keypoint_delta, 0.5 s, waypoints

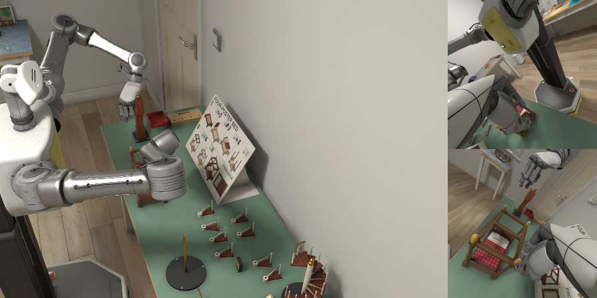R -203 1183 1331, 1 100 0, -17 0 98, 0, tips 16 38 134, 18 59 135, 7 48 68, -11 47 60. L -371 1113 1568, 0 100 -1, 26 1 96, 11, tips 15 -31 134, 17 -70 135, 7 -47 80, -11 -43 71. Base. Camera 1376, 2 63 77, 100 -3 0

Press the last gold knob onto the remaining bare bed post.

R500497500500499499500499499t501512497i502488496m500500500r500500500 L500500500499500501499500501t500500500i500500500m500500500r500500500 B500500500
